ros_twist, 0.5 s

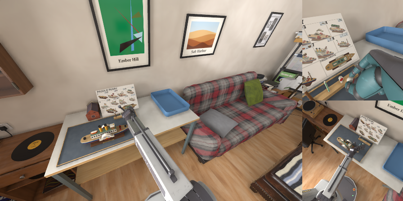R 816 134 142, 54 42 -73, 63 -78 2, 0, tips 15 37 122, 16 63 122, 6 33 74, -8 29 67, -17 31 60. Base. Camera 37 143 812, 77 -26 -58, -32 -95 0

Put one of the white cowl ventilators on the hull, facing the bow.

twist: {linear: {x: -0.082, y: 0.043, z: 0.004}, angular: {x: -0.01, y: -0.01, z: 0.65}}
gripper: {position: 0.000}
thumb: {thumb_x: 0.000, thumb_y: 0.000, thumb_z: 0.000}
index: {index_x: 0.000, index_y: 0.000, index_z: 0.000}
middle: {middle_x: 0.000, middle_y: 0.000, middle_z: 0.000}
ring: {ring_x: 0.000, ring_y: 0.000, ring_z: 0.000}
little: {little_x: 0.000, little_y: 0.000, little_z: 0.000}
cmd_vel: {linear: {x: 0.000, y: 0.000}, angular: {z: 0.000}}
